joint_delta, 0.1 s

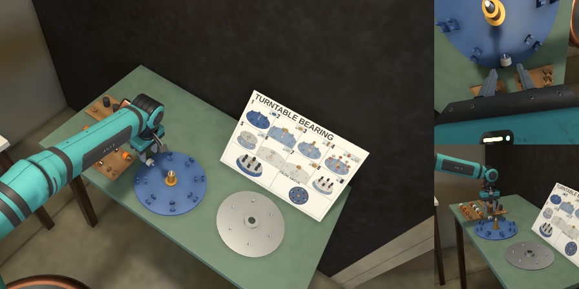R joints -6 5 103 0 72 -84, 692 72 878, 0 0 -100, -100 0 0, 43. Camera 246 -393 1847, 53 26 -81, 60 -79 14

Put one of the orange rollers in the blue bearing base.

R462483482500536513500
